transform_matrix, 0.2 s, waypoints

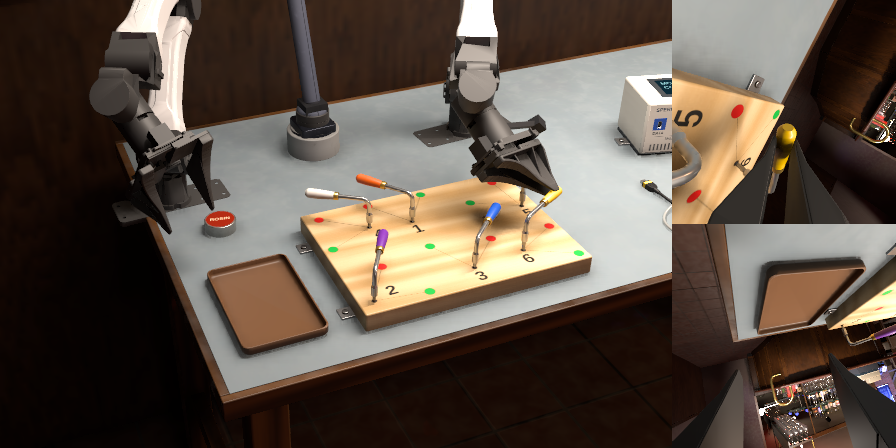R 296 -332 116, 75 29 -60, -29 95 10, 75. L 444 215 99, 81 16 -56, 52 24 82, 14. Camera 1459 -621 877, -76 35 -55, 42 91 -1
right matrix: -0.599 -0.292 0.745 0.296 -0.102 0.951 0.291 -0.332 -0.794 0.098 -0.600 0.116; gripper: 0.075
left matrix: -0.269 0.516 0.814 0.444 0.956 0.243 0.162 0.215 -0.114 0.822 -0.558 0.099; gripper: 0.014

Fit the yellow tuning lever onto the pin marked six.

left matrix: -0.281 0.508 0.815 0.444 0.953 0.248 0.174 0.215 -0.114 0.825 -0.553 0.095; gripper: 0.004
